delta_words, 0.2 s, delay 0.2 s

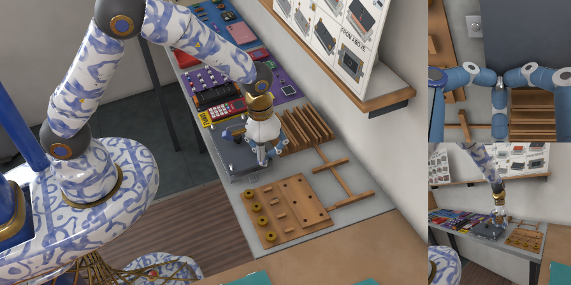R 0 809 788, 0 100 -1, 24 1 97, 9, tips 0 -12 133, 11 7 133, -10 6 132. Base. Camera 1695, -12 68 73, 99 17 0

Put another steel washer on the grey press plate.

R open 7t500496500i503503500m496502500
